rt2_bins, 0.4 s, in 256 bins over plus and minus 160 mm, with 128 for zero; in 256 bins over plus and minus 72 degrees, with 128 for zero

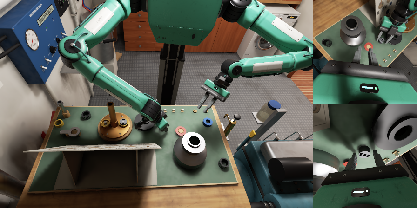R 483 -38 938, -26 31 -91, -76 -64 0, 51. L 474 130 1095, 47 -44 -77, -68 -74 1, 22. Base. Camera 980 -78 1685, -65 0 -76, -7 100 6

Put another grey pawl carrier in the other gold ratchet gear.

0 128 128 129 128 128 128 191 128 128 128 128 128 128 204 128 128 128
